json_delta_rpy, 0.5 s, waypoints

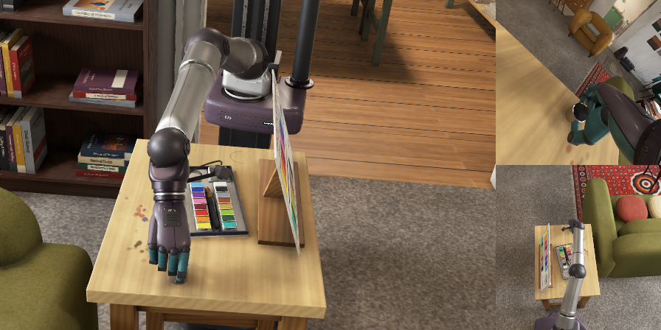R 825 -20 18, 0 0 -100, 96 29 0, 22, tips 17 21 107, 17 73 108, 6 43 74, -10 40 66, -22 39 59. Base. Camera 1713 166 818, -85 -7 -52, -13 99 9

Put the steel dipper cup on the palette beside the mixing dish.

{"arm": {"position": {"x": 0.2, "y": 0.0, "z": 0.5}, "grip": 0.06, "thumb": {"thumb_x": -0.2, "thumb_y": 5.8, "thumb_z": -2.1}, "index": {"index_x": 0.6, "index_y": -7.9, "index_z": -3.0}, "middle": {"middle_x": 0.0, "middle_y": 0.0, "middle_z": -3.0}, "ring": {"ring_x": 0.0, "ring_y": 0.0, "ring_z": -2.5}, "little": {"little_x": 1.0, "little_y": 0.0, "little_z": -2.0}}, "base": {"forward": 0.0, "left": -0.1, "turn_left": 0.0}}
